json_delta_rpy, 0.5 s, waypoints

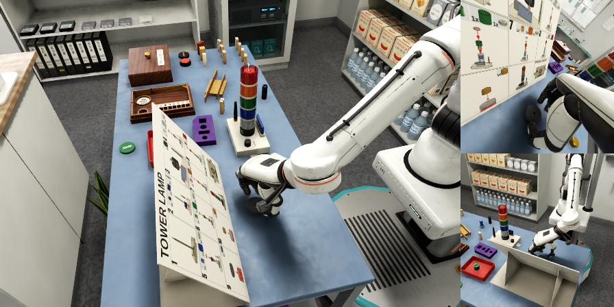R 629 -2 22, 1 -2 -100, 34 -94 2, 35, tips 22 27 164, 22 106 165, 9 62 105, -14 57 94, -30 55 85. Base. Camera 806 457 710, -16 -68 -71, -97 25 -2

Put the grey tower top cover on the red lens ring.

{"arm": {"position": {"x": -0.8, "y": 0.0, "z": -15.6}, "rotation": {"roll": 0.0, "pitch": -0.4, "yaw": 0.0}, "thumb": {"thumb_x": 0.0, "thumb_y": -0.5, "thumb_z": -0.5}, "index": {"index_x": 0.0, "index_y": 0.2, "index_z": 0.1}, "middle": {"middle_x": 0.0, "middle_y": 0.0, "middle_z": -0.6}, "ring": {"ring_x": -0.1, "ring_y": 0.3, "ring_z": -0.7}, "little": {"little_x": 0.3, "little_y": 0.0, "little_z": 0.1}}, "base": {"forward": 0.0, "left": -0.1, "turn_left": 0.0}}
